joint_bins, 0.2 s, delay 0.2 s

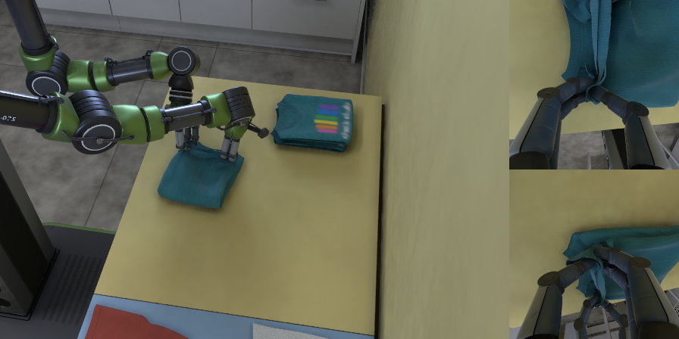R joints -37 45 34 32 -64 126, 547 199 799, -17 -11 -98, -10 -99 13, 0, tips 0 -5 141, 12 7 144, -12 7 144. L joints 13 -6 106 46 -106 79, 429 208 799, 10 -9 -99, -12 -99 8, 0, tips 0 4 142, 12 -9 145, -12 -11 145. Torso joints 627. Base. Camera 777 -811 1994, -10 63 -77, 99 16 0

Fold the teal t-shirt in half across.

130 122 139 127 123 129 0 128 128 128 128 128 128 128 128 128 124 127 129 128 131 131 0 128 128 128 128 128 128 128 128 128 128 128 133 128
